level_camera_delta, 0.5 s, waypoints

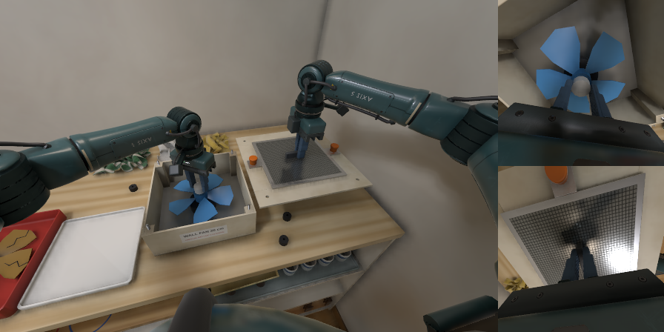R 148 344 466, 0 100 0, 24 0 -97, 9. L -150 429 415, 0 100 0, -92 0 39, 33. Base. Camera 531, 0 65 76, 100 0 0

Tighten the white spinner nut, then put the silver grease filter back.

R499498499500502500491 L500500500500500501511 B500500500
